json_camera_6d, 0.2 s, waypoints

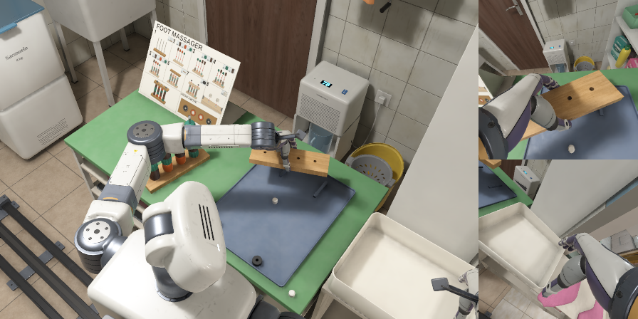R 482 311 938, 0 65 76, 48 -67 57, 96, tips 15 -12 123, 21 106 124, 4 106 125, -13 107 122, -28 104 102. L 163 -6 1387, 32 70 65, -22 72 -66, 74, tips 15 -3 125, 23 -92 126, 7 -92 125, -10 -43 56, -22 -42 51. Base. Camera 1186, 0 -65 -76
{"right": {"position": [0.482, 0.311, 0.938], "rotation": [-0.879, -0.365, 0.305, 0.476, -0.669, 0.571], "gripper": 0.096, "thumb": [0.015, -0.012, 0.123], "index": [0.021, 0.106, 0.124], "middle": [0.004, 0.106, 0.125], "ring": [-0.013, 0.107, 0.122], "little": [-0.028, 0.104, 0.102]}, "left": {"position": [0.163, -0.006, 1.387], "rotation": [0.922, -0.064, -0.382, -0.224, 0.716, -0.661], "gripper": 0.074, "thumb": [0.015, -0.003, 0.125], "index": [0.023, -0.092, 0.126], "middle": [0.007, -0.092, 0.125], "ring": [-0.010, -0.043, 0.056], "little": [-0.022, -0.042, 0.051]}, "base": [0.000, 0.000, 0.000]}

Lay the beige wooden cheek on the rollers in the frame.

{"right": {"position": [0.482, 0.311, 0.938], "rotation": [-0.880, -0.364, 0.306, 0.476, -0.669, 0.571], "gripper": 0.096, "thumb": [0.015, -0.012, 0.123], "index": [0.021, 0.106, 0.124], "middle": [0.004, 0.106, 0.125], "ring": [-0.013, 0.107, 0.122], "little": [-0.028, 0.104, 0.102]}, "left": {"position": [0.020, -0.047, 1.349], "rotation": [0.936, -0.301, -0.180, 0.109, 0.737, -0.667], "gripper": 0.060, "thumb": [0.016, -0.033, 0.122], "index": [0.023, -0.078, 0.126], "middle": [0.006, -0.078, 0.123], "ring": [-0.010, -0.042, 0.056], "little": [-0.021, -0.041, 0.052]}, "base": [0.000, 0.000, 0.000]}
